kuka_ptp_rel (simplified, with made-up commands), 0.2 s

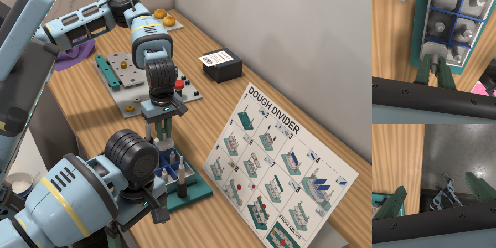R joints 142 64 -93 104 -76 104 -99, 468 -363 1058, 0 0 -100, -64 -77 0, 110. L joints 137 28 -110 104 104 -76 11, 483 106 932, 0 0 -100, -87 -49 0, 15. Torso joints 386. Base. Camera 577 -953 1789, -2 79 -61, 100 2 -1

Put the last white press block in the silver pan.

L: PTP_REL {A1 -0.42, A2 0.10, A3 -0.21, A4 0.12, A5 -0.50, A6 0.32, A7 0.08}
L: GRIP(0.0)
